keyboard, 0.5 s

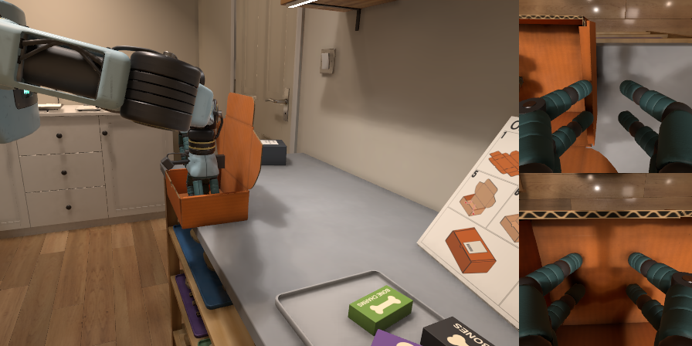R -127 316 788, -1 100 4, -38 -4 92, 44, tips 19 -30 131, 19 30 131, -19 30 131, -19 -30 131. L -178 249 947, 3 100 1, -38 1 92, 26, tips 18 21 131, 19 -21 130, -19 -21 130, -19 22 131. Base. Camera 335, 1 28 96, 100 -3 0

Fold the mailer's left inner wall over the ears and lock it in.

R> z4 L> f1 z2 index 0 -2 1 middle 0 -1 1
